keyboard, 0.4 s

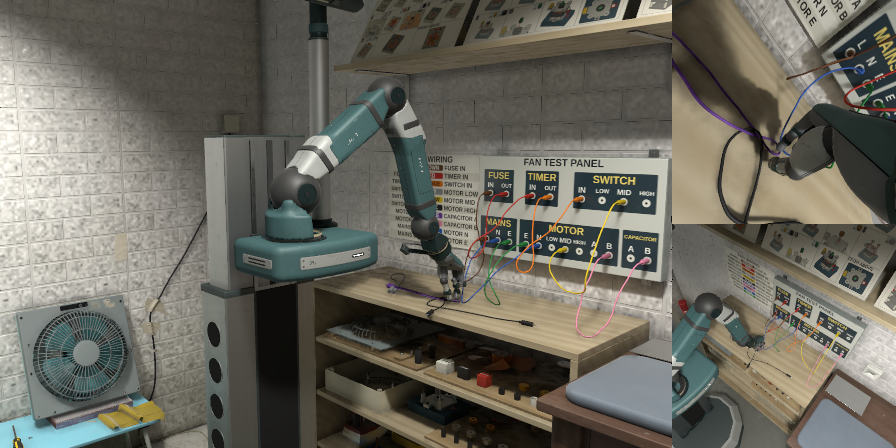R 325 432 1652, 9 99 -10, 73 0 68, 5, tips 15 32 124, 16 60 126, 6 44 74. Base. Camera 457, 0 14 99, 100 1 0

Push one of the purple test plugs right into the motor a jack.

> f11 s1 x1 thumb 0 -2 1 index -1 6 1 middle 0 0 1
